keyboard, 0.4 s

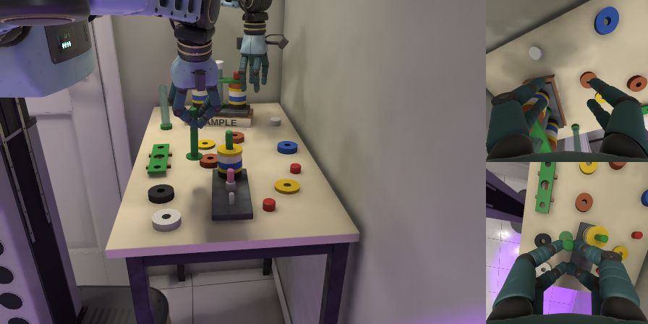R -95 254 716, -8 96 26, 95 -1 31, 9, tips 19 -11 130, 19 14 131, -19 5 128, -19 -5 128. L 31 273 1063, 0 100 0, -29 0 -96, 63, tips 19 40 131, 19 -39 131, -19 -40 131, -19 40 131. Base. Camera 424, 0 44 90, 100 0 0

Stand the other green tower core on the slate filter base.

R> d56 f9 s63 x9
